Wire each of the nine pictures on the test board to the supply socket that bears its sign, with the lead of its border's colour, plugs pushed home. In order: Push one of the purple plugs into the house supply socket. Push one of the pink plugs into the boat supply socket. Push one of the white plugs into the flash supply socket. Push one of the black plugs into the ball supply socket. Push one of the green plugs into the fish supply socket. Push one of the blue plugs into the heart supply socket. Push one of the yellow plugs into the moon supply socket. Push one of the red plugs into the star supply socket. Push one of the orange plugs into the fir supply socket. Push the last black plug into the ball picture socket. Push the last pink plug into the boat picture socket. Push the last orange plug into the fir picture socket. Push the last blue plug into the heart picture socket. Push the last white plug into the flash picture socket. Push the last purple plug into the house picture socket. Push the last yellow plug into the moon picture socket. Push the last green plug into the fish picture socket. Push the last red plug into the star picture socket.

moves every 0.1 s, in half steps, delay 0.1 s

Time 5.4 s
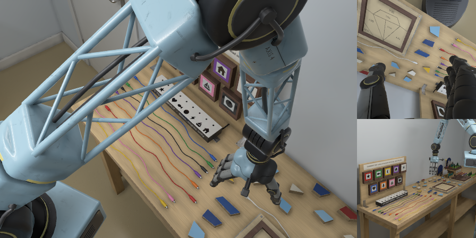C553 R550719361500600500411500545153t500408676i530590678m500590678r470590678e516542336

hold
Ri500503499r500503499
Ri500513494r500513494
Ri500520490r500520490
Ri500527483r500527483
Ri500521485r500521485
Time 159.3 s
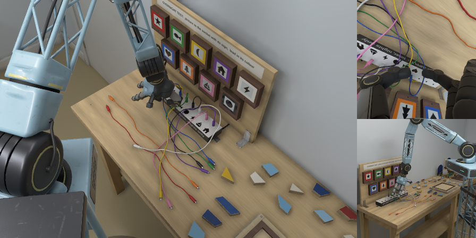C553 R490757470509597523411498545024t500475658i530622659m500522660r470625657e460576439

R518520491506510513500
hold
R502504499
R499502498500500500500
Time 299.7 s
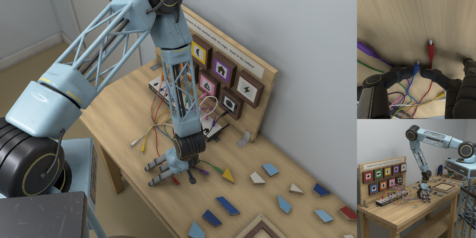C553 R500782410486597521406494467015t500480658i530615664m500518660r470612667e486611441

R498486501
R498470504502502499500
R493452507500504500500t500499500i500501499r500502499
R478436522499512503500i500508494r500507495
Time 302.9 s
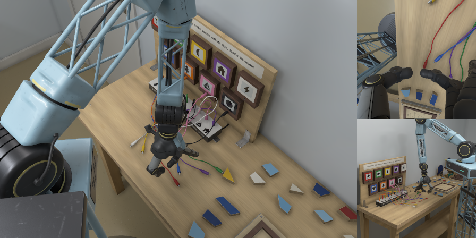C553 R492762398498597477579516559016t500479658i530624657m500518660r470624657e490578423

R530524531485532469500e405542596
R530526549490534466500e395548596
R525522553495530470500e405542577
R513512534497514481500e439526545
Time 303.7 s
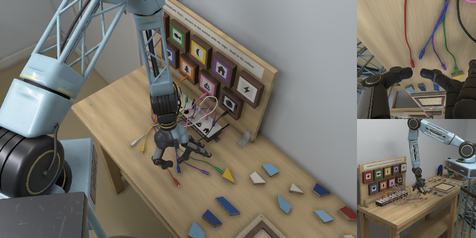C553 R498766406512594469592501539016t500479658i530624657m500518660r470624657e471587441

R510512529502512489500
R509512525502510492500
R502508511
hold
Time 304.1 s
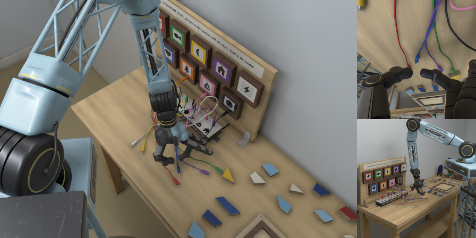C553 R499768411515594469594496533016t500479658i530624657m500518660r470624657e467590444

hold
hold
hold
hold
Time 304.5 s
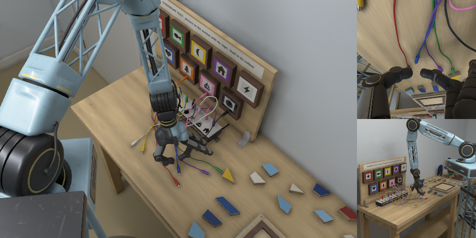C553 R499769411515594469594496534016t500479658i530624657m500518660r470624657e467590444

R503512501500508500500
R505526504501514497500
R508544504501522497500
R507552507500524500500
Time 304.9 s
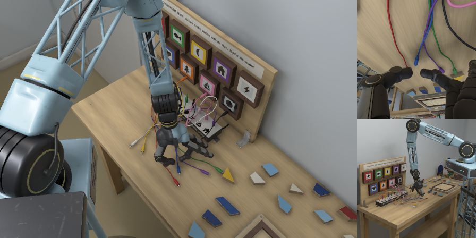C553 R500773411513594468597495525016t500479658i530624657m500518660r470624657e470595445

R505548504500520500500
R504538502
R500526500
R499518498
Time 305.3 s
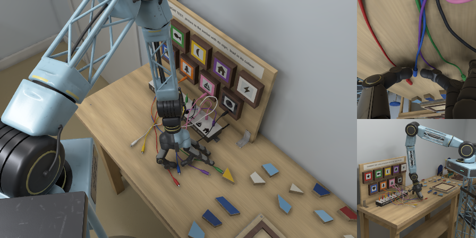C553 R501782412510594467599495516016t500479658i530624657m500518660r470624657e475603445

hold
R503504501
R501504502500502500500
Rt500499502
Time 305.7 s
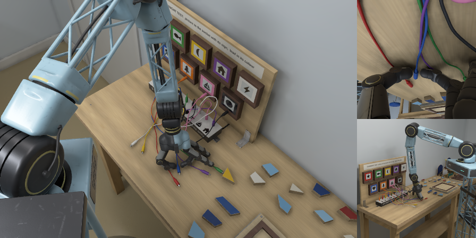C553 R501782412510594467599495516016t500479657i530624657m500518660r470624657e476603445

hold
hold
R502504499
R501504497t500498502
hold
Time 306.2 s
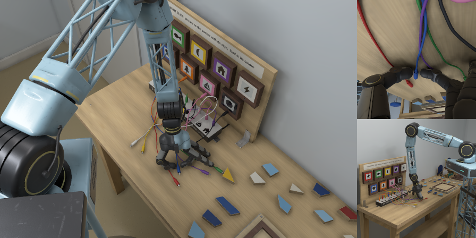C553 R501782412510594467599495515016t500479657i530624657m500518660r470624657e476603445

Rt500498503
hold
hold
Rt500502501m500497500
Rt500504501m500495500
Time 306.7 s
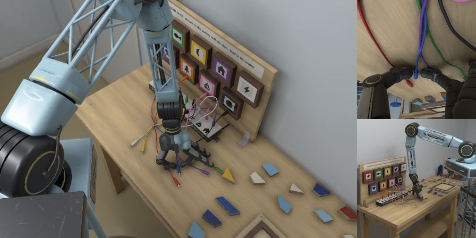C553 R501782412510594467599495515015t500480657i530624657m500518660r470624657e476603445

hold
Rt500503501m500495500
Rt500503501m500495500
Rt500503501m500499500
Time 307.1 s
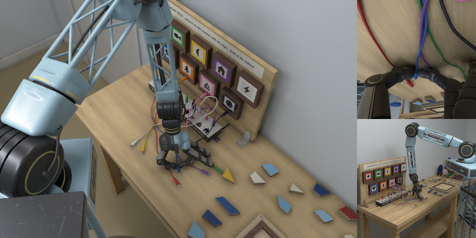C553 R501782411510594467599495515006t500484657i530624657m500513660r470624657e476603445

Rt500499500m500498499
Rt500502499i500497503m500494497r500498502
Ri500495505r500496503
R502504499i500493506r500496504
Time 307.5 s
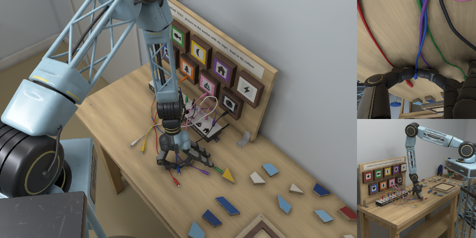C553 R501782411510594467599495515005t500484657i530623659m500512660r470621660e476603445

Ri500494505r500496503
Rt500503499m500494497r500494505
R502500499i500493505m500493496r500494505
R502494499t500504498i500492506m500492496r500494505
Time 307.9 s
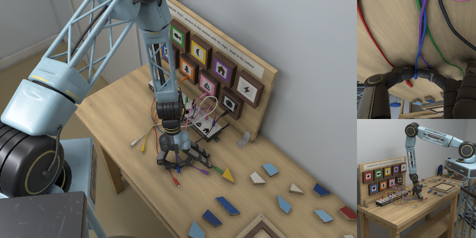C553 R501782411511594467599494515005t500483658i530620661m500511660r470615665e475603445

R499480498t500505498i500492506m500491496r500497502
R499462498t500506497i500492506m500491495
R499460498i500492505m500490495r500499500
R499476498t500505498i500492505m500492496r500500499
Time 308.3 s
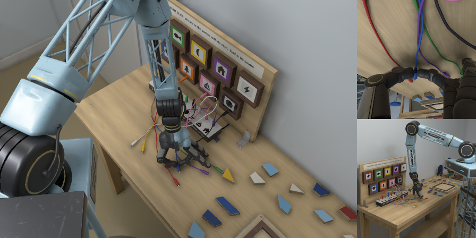C553 R501776411510594467599495515005t500483658i530611667m500511660r470609670e475597443

R500494500t500504498i500492505m500494497r500501500
Ri500492505r500502499
Ri500492505r500502499
Ri500493504
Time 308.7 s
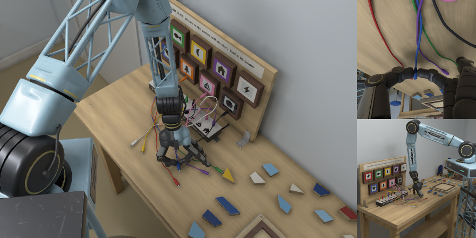C553 R501776411510594467599495515005t500483658i530600674m500511660r470609670e475596443

R500510500
R500520500
R500524500
R501522502
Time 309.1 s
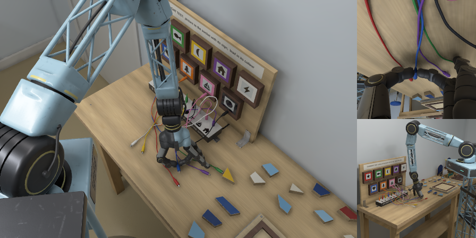C553 R501779411511594467599494515005t500483658i530598675m500511660r470607671e475600444

R500516500t500505497m500492496r500501499
Rt500506497m500491495
Rt500507496m500490494
Ri500497501m500488494
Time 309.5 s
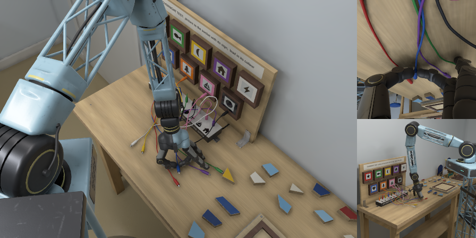C553 R501780411513594468599492515005t500483658i530599675m500511660r470604673e471601446

Rt500506497i500498501m500491495r500503498
Rt500502499i500499500m500497498r500502499
Rt500499500i500500501m500501500r500501499
Rr500501499
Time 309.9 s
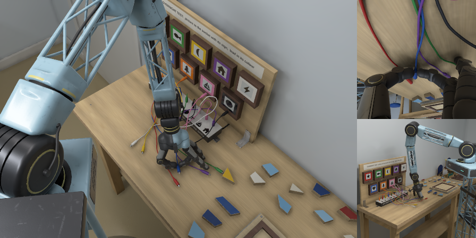C553 R501780411513594468598492515005t500483658i530602673m500511660r470603673e471601446

Rt500498500i500499501m500502500
Rt500498500i500499501r500498502
Rt500496500i500502499m500504500r500500501
Rt500495500i500504498m500507500r500508495
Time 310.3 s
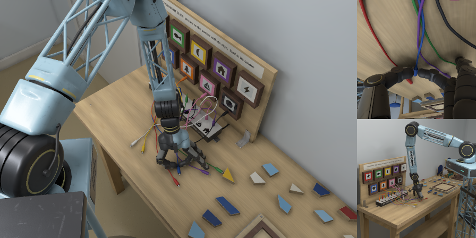C553 R501780411512594468598492515009t500481658i530604673m500513660r470603673e472602446

Rt500497500i500513490r500512492
R500504500t500499500i500513490r500516488
Ri500513490m500501500r500512490
Ri500512490r500506495
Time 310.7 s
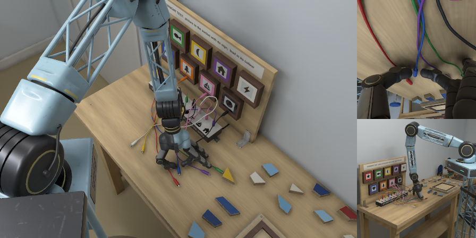C553 R501781411511594467599494515018t500478658i530618663m500519660r470617664e474602445

Ri500507494r500508493
Rr500509492
R500498500
R500488500
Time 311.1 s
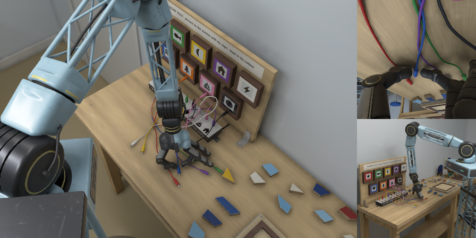C553 R501780411510594467599495515018t500478658i530625657m500519660r470622660e475602444

R500476500
R501458494
R501450490
R502454489
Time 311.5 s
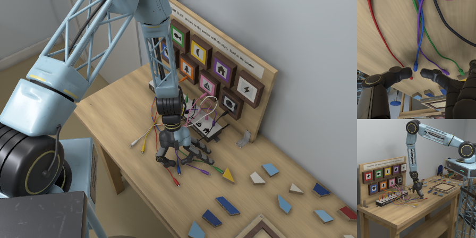C553 R501773410510594467599495515018t500478658i530625657m500519660r470622660e475594442

R501466487
R502482492
hold
hold
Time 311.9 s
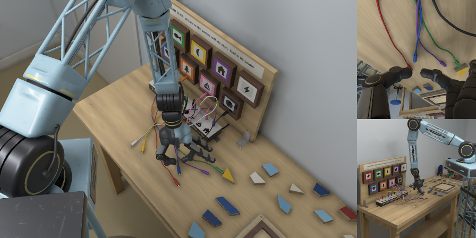C553 R501769409510594467599495515018t500478658i530625657m500519660r470622660e475589440

hold
hold
R499512503
R499528506501502497500
R497544509501506494500
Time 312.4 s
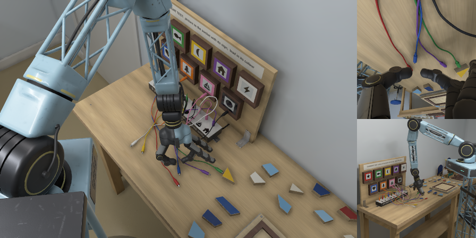C553 R501772410511594467599494514018t500478658i530625657m500519660r470622660e474592441

R497550509501506494500
R498548508501504494500
R499538503501502497500
R499526503
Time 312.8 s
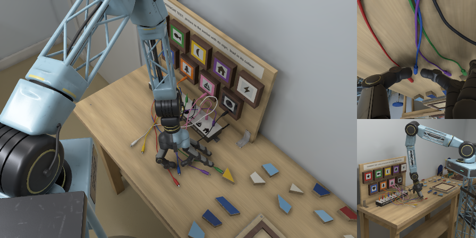C553 R501781411512593467599491511018t500478658i530625657m500519660r470622660e471603447

R500518500
hold
hold
hold
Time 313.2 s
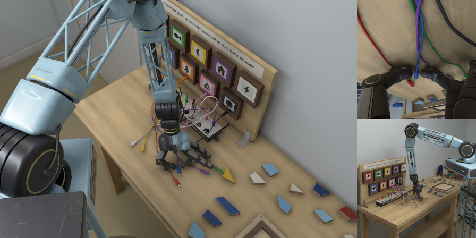C553 R501782411512594467599491511017t500479657i530625657m500519660r470622660e472604447

R502510499t500502501m500496500r500503497
R502512499t500503501m500495500
R503512501m500495500
Rt500502502m500495500
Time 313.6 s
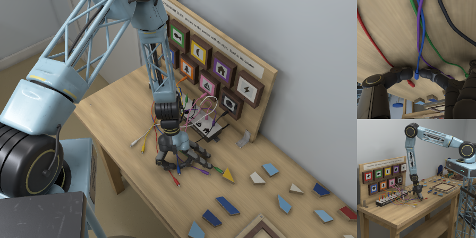C553 R500783411511594467599492512010t500481656i530625657m500514660r470621660e472604447

Rm500495500
Rt500502502m500495500
R504498499t500502502m500495500
R504486499t500499501i500500501m500498499r500503497
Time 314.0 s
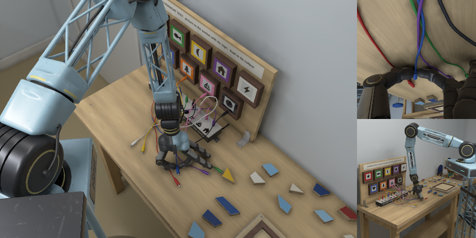C553 R501782411512594467599492512005t500482657i530625657m500510660r470621660e472604447

R502468499t500504499i500496504m500492496r500500499
R499454498t500506497i500493506m500490494r500496503
R500464500t500504499i500493506m500493497r500493505
Rt500504498i500492506r500494504
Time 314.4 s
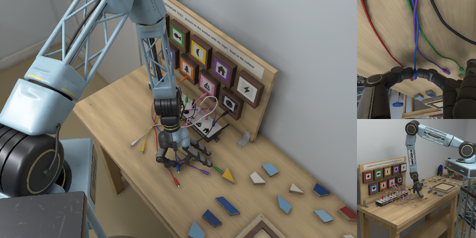C553 R501775411512594467599491512005t500482658i530619662m500509660r470613667e471597445

Ri500492506r500497502
Ri500492506
Ri500492505r500502499
Ri500492505
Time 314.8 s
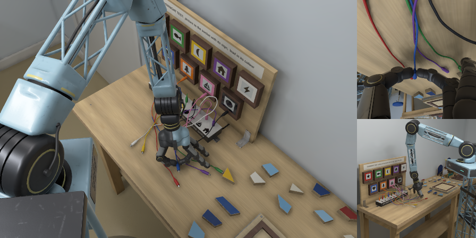C553 R501775411512594467599491511004t500482658i530609669m500509660r470606672e471597445

R500494500t500507496i500494504m500489493r500504497
R500484500t500510495i500494504m500485491
R497466495500498500500r500501499
R493450486501492502500t500511494i500498501m500484490r500496502
